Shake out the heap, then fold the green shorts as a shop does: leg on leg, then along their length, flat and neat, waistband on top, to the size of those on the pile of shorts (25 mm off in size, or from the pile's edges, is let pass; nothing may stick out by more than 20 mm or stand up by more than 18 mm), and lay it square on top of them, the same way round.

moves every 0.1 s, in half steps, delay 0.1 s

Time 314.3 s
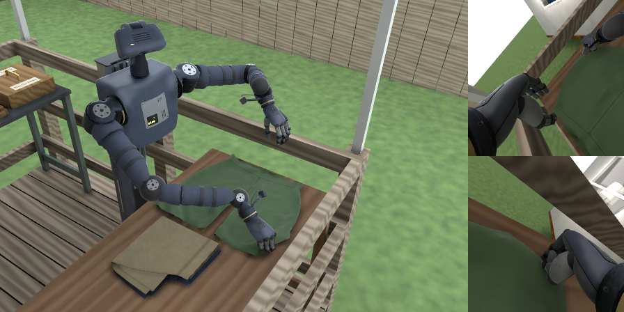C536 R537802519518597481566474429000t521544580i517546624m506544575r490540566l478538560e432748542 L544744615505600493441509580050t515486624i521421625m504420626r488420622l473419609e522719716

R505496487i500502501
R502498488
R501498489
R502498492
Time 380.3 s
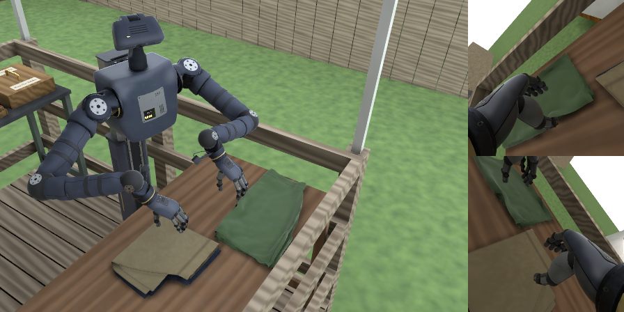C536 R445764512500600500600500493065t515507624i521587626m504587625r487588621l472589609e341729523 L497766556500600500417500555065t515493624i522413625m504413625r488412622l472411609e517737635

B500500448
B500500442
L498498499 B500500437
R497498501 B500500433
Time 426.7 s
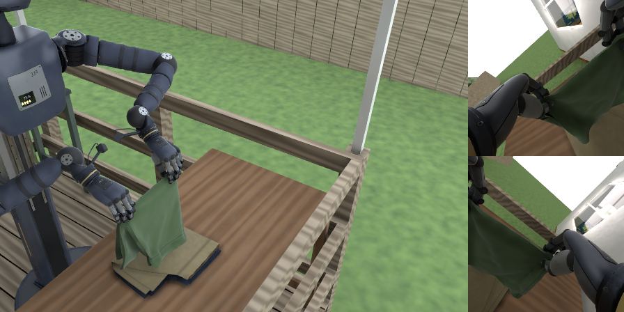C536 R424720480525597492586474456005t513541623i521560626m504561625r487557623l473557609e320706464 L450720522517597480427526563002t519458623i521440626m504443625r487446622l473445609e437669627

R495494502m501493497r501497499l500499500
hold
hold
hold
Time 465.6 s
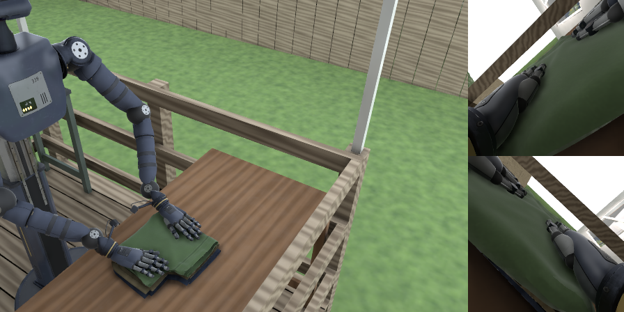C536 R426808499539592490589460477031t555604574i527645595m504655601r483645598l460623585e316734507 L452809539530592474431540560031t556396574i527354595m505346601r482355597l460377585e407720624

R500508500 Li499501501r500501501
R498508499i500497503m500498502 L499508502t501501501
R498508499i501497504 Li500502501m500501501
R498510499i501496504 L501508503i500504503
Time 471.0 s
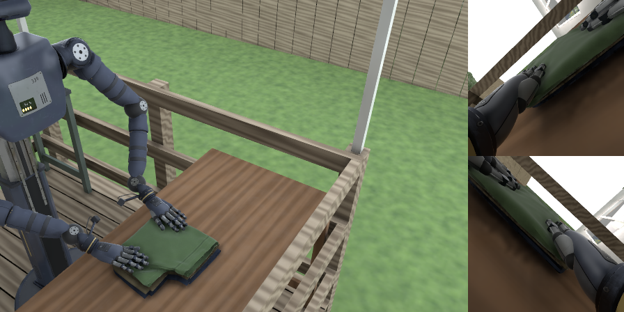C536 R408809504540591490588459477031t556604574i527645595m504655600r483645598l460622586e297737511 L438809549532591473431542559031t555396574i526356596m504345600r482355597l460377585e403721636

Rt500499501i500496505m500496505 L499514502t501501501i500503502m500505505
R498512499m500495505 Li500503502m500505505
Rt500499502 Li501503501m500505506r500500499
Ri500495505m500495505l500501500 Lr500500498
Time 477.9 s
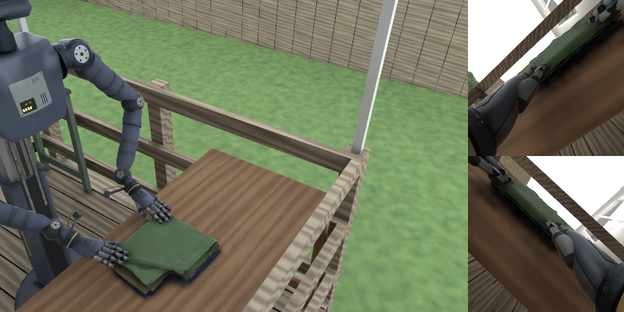C536 R390808509540591490588459477028t556604574i527642598m504653603r482645597l461623585e280735515 L422808560531591473431541560029t556396574i527358598m504348603r482355597l460377585e397720647

Ri500496504 Li500504504m501505505
Rm501495505 Lr500500499
Ri500497504 Lm501505505r500499498
R495508502i500497503 Li500504504m501505505r500500499
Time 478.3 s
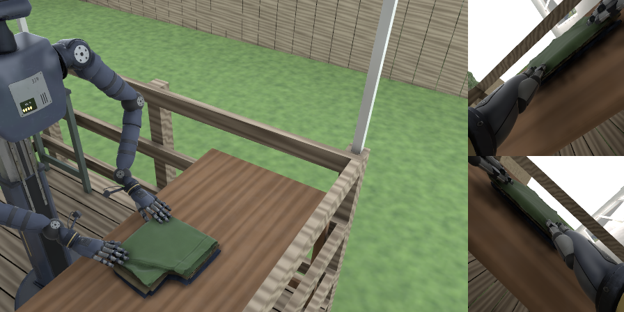C536 R390808509540591490588459477028t556604574i527642598m504652603r482645597l461623585e279735515 L422808560531591474431541560029t556396574i527358598m504347603r482355597l460377585e397720647

Ri500497503m501496505 Lr500500501
Ri500497503 L496506503i500503503m501504504
hold
Rm501495505 Lr500501500
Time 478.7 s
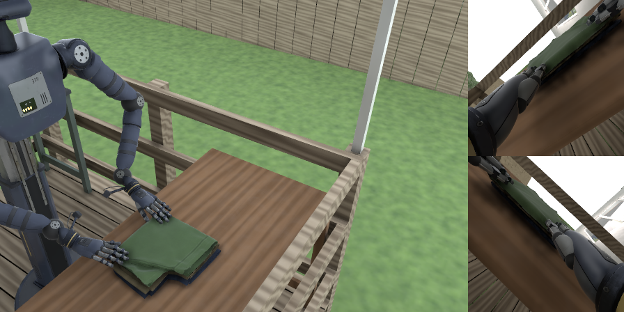C536 R390808509540591490588459477029t556604574i527643597m504653603r482645597l461623585e279735515 L422808560531591474431541560029t556396574i527357597m504347602r482354597l460377585e397720647

Ri500497503 Lr500501500
Rm501495504
hold
Rm501496504
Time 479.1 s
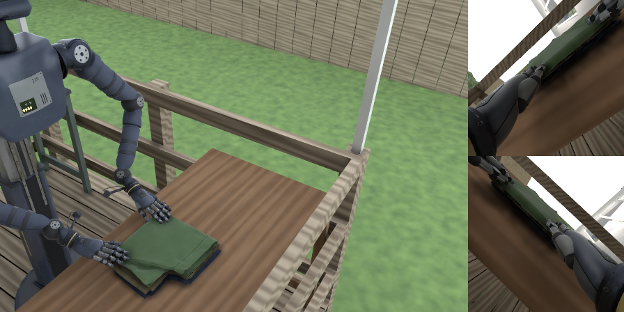C536 R390808509540591490588459477029t556604574i527643597m504653602r482645597l461623585e279735515 L422808560531591474431541560030t556396574i527357597m504347602r482355597l460377585e397720647

R494508503i500498503 L493506505i499503503
R493508505 L490506506m500504505
R493506505 L490504506
R493506505 L492504507
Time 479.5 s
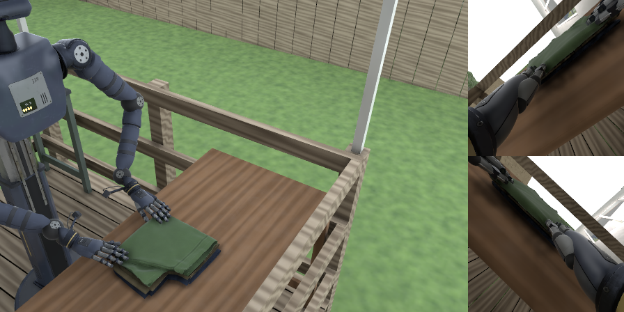C536 R389809509539591490588459477030t556604574i526644596m504654601r482645597l461623585e279735515 L421808561531591474431541560030t556396574i526356596m504346601r482355597l460377585e397720647

R491506504i501496504m501495506 L492506507
R490506506 L490506506i500503504m501505505
L489504508
R493506505 L489504508i500504505
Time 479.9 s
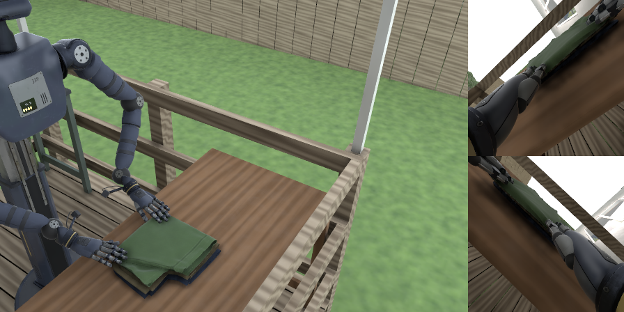C536 R388809510539591490588459477030t556604574i527644597m504654601r482645597l461623585e278735516 L420808561531591474431541560030t556396574i526356596m504346601r482355597l460377585e397720648

R493506505 L490506506
R493506505 L492506507m501505506
Rm501494506 Li501504505
R494506503 Li501505505m501506506
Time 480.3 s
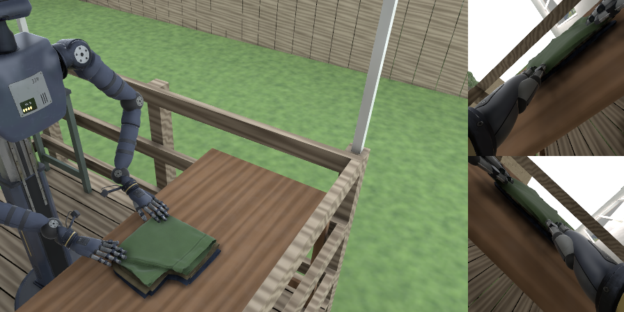C536 R388809510539591490588459477030t556604574i527643597m504654601r482645597l461623585e278735516 L419809562531591474431541560031t556396574i526356596m504346601r482355597l460377585e396720648

hold
Rm501494507 Li501504504m501506506
L494506503i500505504
hold
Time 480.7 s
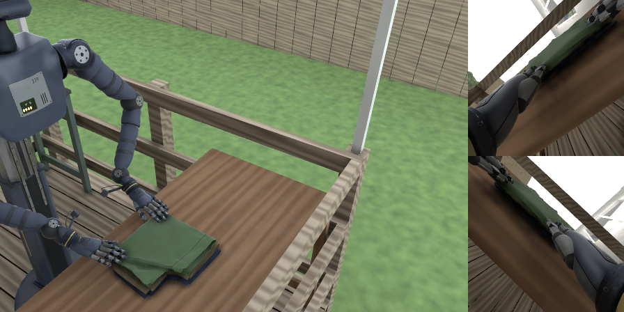C536 R388809510539591490588459477030t556604574i527643597m504654602r482645597l461623585e278735516 L419808562531591474431541560030t556396574i527356596m504347602r482355597l460377585e396720648

Li500505505
R496508503
hold
R494508503m501493507 L492506507
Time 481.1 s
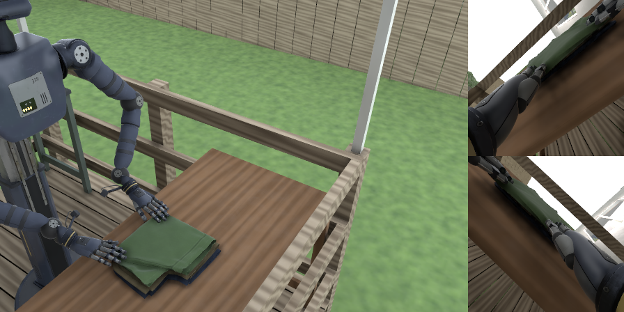C536 R388809510540591490588459477030t556604574i527643597m504654602r482645597l461623585e278735517 L419808562531591474431541560030t556396574i527357596m504347602r482355597l460377585e396720648

R490508506 L489506508
R489508508 L489506508m501506507
R489508508 L489506508
R488506505 L489504508
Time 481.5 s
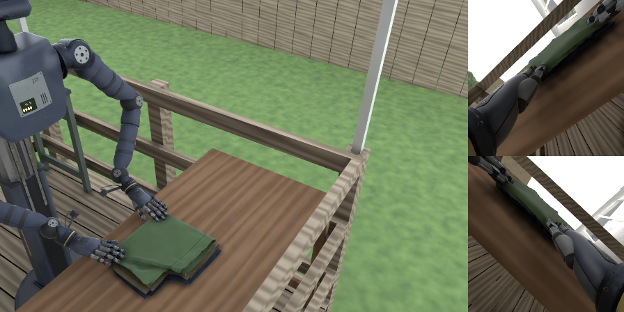C536 R386809511540591490588459477030t556604574i527643597m504654601r482645597l461623585e277735517 L418809562531591474431541560030t556396574i527357596m504346602r482355597l460377585e396720649

R488506505i500497504 L489504508i500504506
R490508506m501493507 L489506508
R490508506 L489506508
R490508506 L489504508
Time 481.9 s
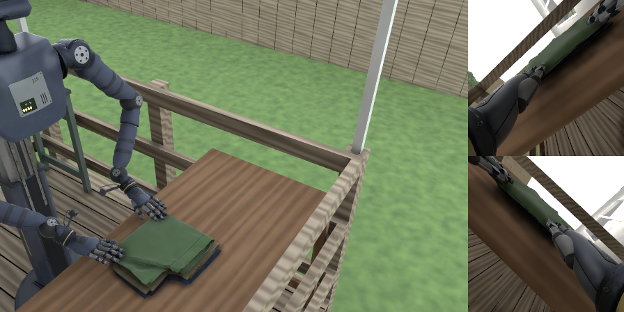C536 R385809512540591490588459477029t556604574i527644597m504653602r482645597l461623585e276734518 L417808563531591474431541560030t556396574i527356597m505346602r482355597l460377585e395720650

R490506506 L489506508
R488508505i500497503m501493507 L490506506i500504504m501506506
R488508505 L490506506i500504503
Li500504503
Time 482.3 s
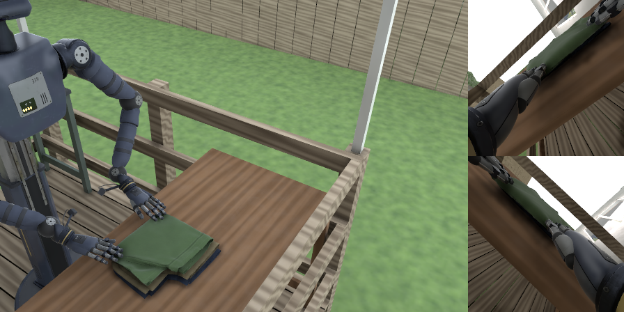C536 R384809513540591490588459477029t556604574i527643598m504653602r482645597l461623585e274734518 L416808564531591474431541560029t556396574i527358599m505347603r482355597l460377585e395720650

Ri500497502 L493506505i500505504
Li500504503m501505505
Ri500498502 Li500504502
Li501501498
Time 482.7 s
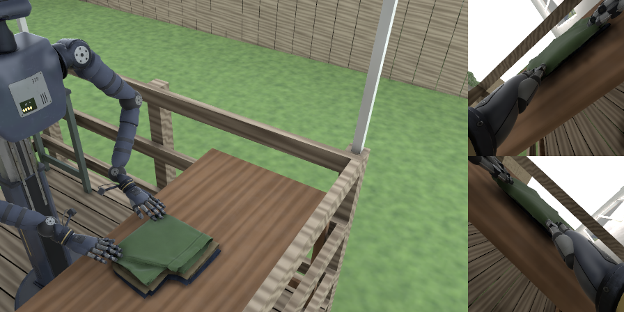C536 R384809513540591490588459477029t556604574i527643597m504653602r482645597l461623585e274734518 L415808564532591473431541560029t556396574i527358599m505348603r482355597l460377585e395720650

Lm500504504
R497504501 L494502503i500500498
R497494501i500498502 L494492503
R495482502m501494507 L494482503
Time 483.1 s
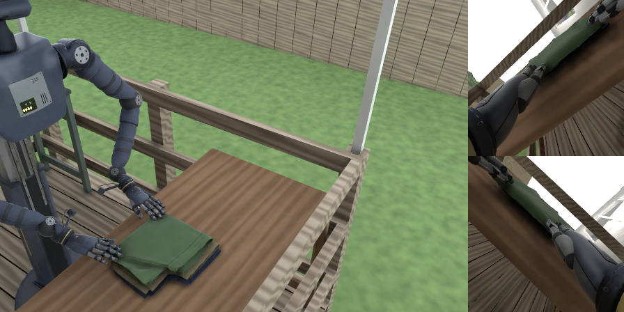C536 R384808513539591490588459477028t556604574i527642598m504652603r482645597l461623585e274734518 L415808564531592474431540560029t556396574i527357595m504347603r482355597l460377585e395720651

R496472503i500499501 L496474503i500499501
R499466502i500501499m500498503 L498466499
R500464500499502497500i500502498m500502498 L499464497496500498500m501500500
R502462501498504490500m499505495 L501464498492500494500m500496496
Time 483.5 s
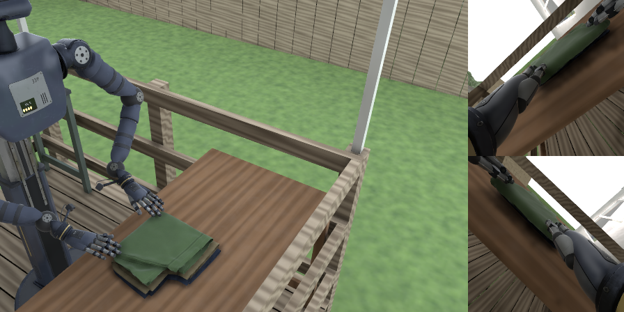C536 R383802513539591489588459477026t556604574i527642598m505648608r482645597l461623585e271733515 L414801564531591474431540560028t556396574i527356596m505351607r482355597l460377585e396717654

R501462503497506485500m499505494 L501464498489502490500i500500501
R504462505493506483500e488496532 L502462496487502486500
R508464506494508481500e497498501 L503464495485500485500
R513464505495508479500 L503468490485500485500i500500499m500499499
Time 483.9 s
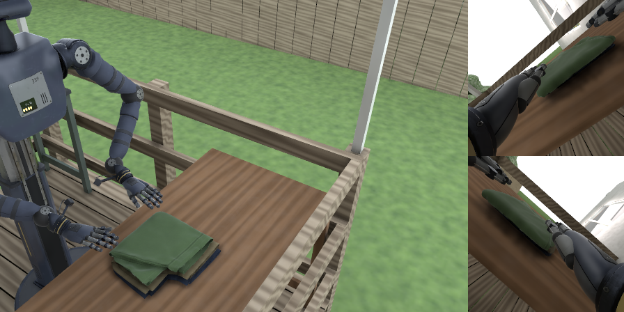C536 R384794514550585484581448474029t556604574i527643597m504653602r482645597l461623585e268732520 L415793564539585465436552556030t556396574i527356597m505347603r482355597l460377585e395716657

R518468505495506479500 L507470486485502485500i500499498
R520472506494506481500 L511472488487502486500i500500499
R520474508494506481500 L511476488487500486500i500500501
R522478509495506484500 L511480488489500487500e505506487
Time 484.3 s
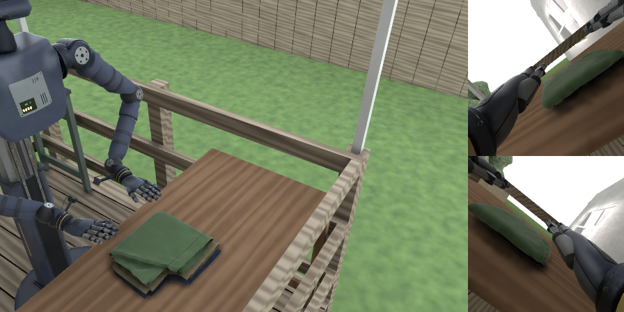C536 R389787515561576478571435473029t556604574i527643597m504653602r482645597l461623585e270733517 L417787560547577456442564550030t556396574i527356596m505346602r482355597l460377585e395717656

R521484507496506487500 L511484488490502488500
R521488507498506487500 L511486488489502490500
R518492505497504489500 L508490489490500493500
R513494505497502492500 L507492490494500495500
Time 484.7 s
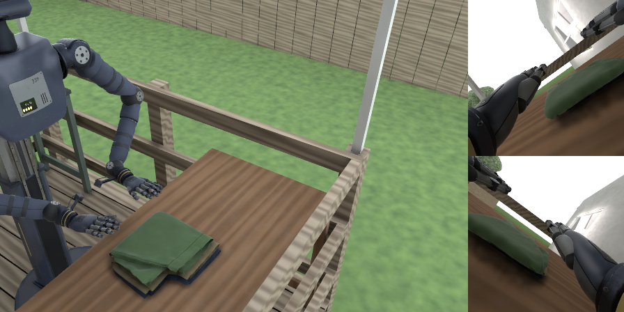C536 R393784516567569473563428472029t556604574i527643597m504653602r482645597l461623585e275734517 L419784558552569450448572546030t556396574i527356597m505346602r482355597l460377585e395718654

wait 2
R500498500500500500500
hold
Li500499499
Lt514512507i499505506m500504504r500501501
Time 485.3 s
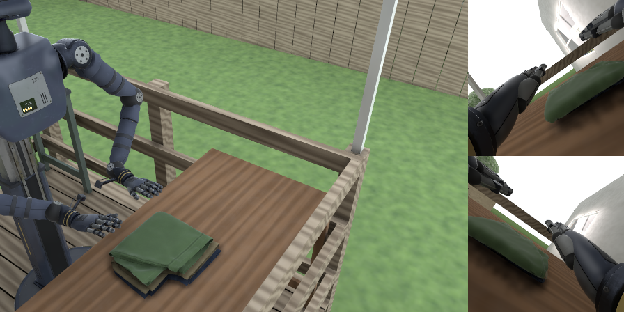C536 R394784517568568473562427472029t556604574i527643597m504653602r482645597l461623585e277734517 L420784557553568450449573545030t556396574i527356597m505346602r482355597l460377585e395718653

Lt523538525i497517516m499515513r501507508l501502502
Lt510568541i495527522m499530519r503518516l504506507
Lt471588544i495527519m499534518r504524518l508512512
Lt440582528i497519511m500531511r504527516l510515514
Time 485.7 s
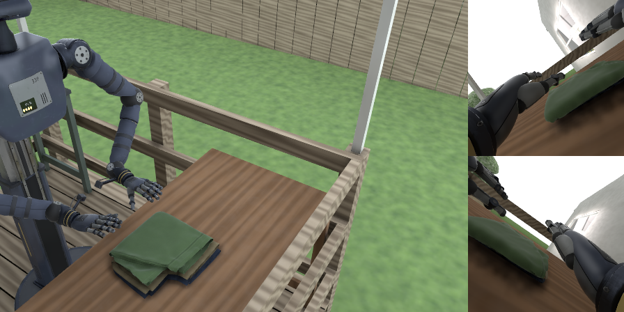C536 R394784517568568473562427472029t556604574i527643597m504653602r482645597l461623585e277734517 L420784557553568450449573545066t569459614i522381618m504375621r485372612l464383592e395718653

Li499513506r502519509l507510508
Lt471526498m500509501r501513505l503504503
Lt489509497m500503500l501503502
Ll501502502
